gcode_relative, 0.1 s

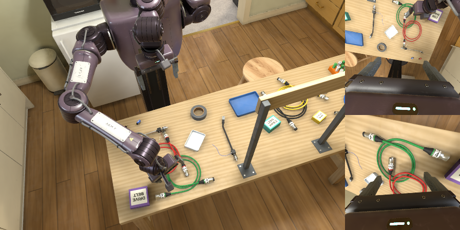R 544 -123 77, -16 30 -94, 17 -93 -33, 110. L 372 -56 426, 0 0 -100, 0 -100 0, 110. Base. Camera 982 -188 1091, -56 14 -82, 38 92 -10

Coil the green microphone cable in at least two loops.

T1 G91 G1 X7.2 Y1.2 Z-0.1 A-2.4 B-2.0 C5.0 S110.0
